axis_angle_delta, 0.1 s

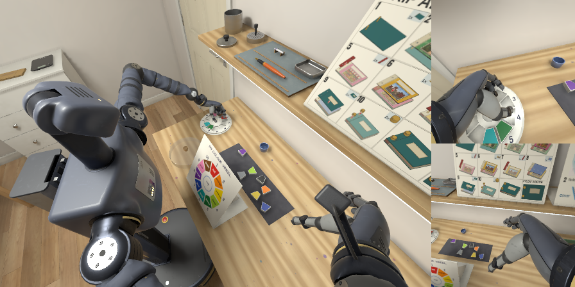R 526 -257 526, -8 57 -82, 99 15 0, 96, tips 15 -12 123, 21 106 124, 4 106 125, -13 107 122, -28 104 102. L 449 498 83, 16 -48 -86, -93 -37 3, 30, tips 15 -16 124, 15 -77 125, 6 -43 74, -10 -41 64, -22 -39 58. Camera 331 -354 915, 5 63 -78, 98 -20 -10

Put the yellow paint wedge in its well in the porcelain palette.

right position: 0.0 0.0 0.0; thumb: 0.0 0.0 0.0
left position: -0.7 -7.0 1.0; rotation: -0.35 -0.08 -0.93 12.4; gripper: 3.0; thumb: 0.0 0.0 0.0; index: 0.0 0.0 0.0; middle: 0.0 0.0 -0.1; ring: 0.0 0.0 0.1; little: 0.1 0.0 0.1
